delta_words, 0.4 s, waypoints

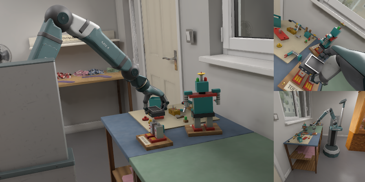R 49 404 1373, -5 98 18, 95 -1 30, 57, tips 15 9 124, 24 81 125, 6 81 125. Base. Camera 557, -2 22 98, 100 8 0

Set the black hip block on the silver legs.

R right 3 down 32 near 2 tipaway 0 close 15t501515499i500493499m500493499 B499500500
